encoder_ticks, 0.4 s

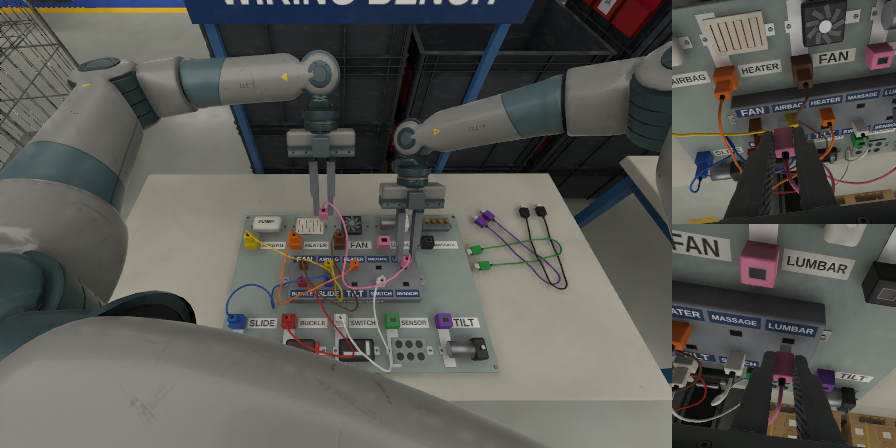R joints 97 6 -127 90 -49 77 46, 435 -40 77, -58 -20 -79, 33 -94 0, 19. L joints 77 42 -83 109 -69 93 87, 446 162 156, -49 -17 -86, 33 -95 0, 19. Torso joints 794. Base. Head 19 57. Camera 123 24 643, 51 17 -84, 32 -95 0
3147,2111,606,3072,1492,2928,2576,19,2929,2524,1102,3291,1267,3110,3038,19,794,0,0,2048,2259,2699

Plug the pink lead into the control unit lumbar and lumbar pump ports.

3148,2114,605,3074,1491,2928,2575,0,2929,2521,1102,3290,1267,3109,3040,0,794,0,0,2048,2259,2699
